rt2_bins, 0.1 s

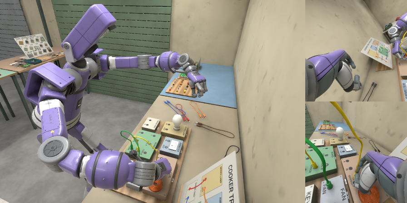R 546 -281 52, -28 35 -89, 77 64 1, 0, tips 16 36 104, 20 54 106, 7 45 63, -10 43 56. L 705 -11 284, 26 -39 -89, -37 81 -46, 13, tips 17 -27 106, 17 -67 107, 6 -44 74, -10 -40 66. Base. Camera 622 -775 694, -16 85 -50, 98 19 1

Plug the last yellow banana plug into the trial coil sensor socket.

0 129 128 133 128 128 128 255 128 128 128 128 128 128 128 128 128 128 128 128 128 128 128 128 128 128 219 128 128 128 128 128 128 128 128 128 128 128 128 128 128 128
